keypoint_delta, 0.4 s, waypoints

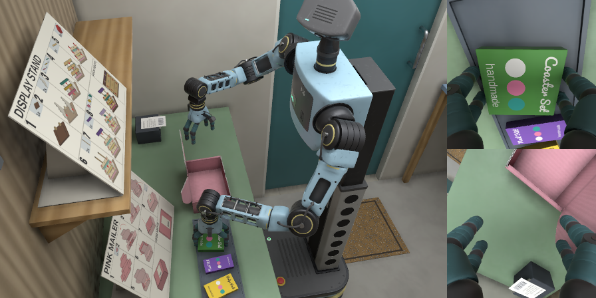R -123 1072 1181, 0 100 -1, -67 0 -74, 95, tips 19 -55 131, 19 56 131, -19 56 131, -19 -56 131. L -74 1226 768, -1 100 0, 100 1 -1, 99, tips 18 56 131, 19 -59 131, -19 -54 130, -19 54 131. Base. Camera 2068, -2 70 71, 100 2 0

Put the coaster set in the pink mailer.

R499500500504500503498500496t500500500i500500500m500501500r500500500 L499472500477499500527501499t500486502i500518502m500521501r500483501 B500500500
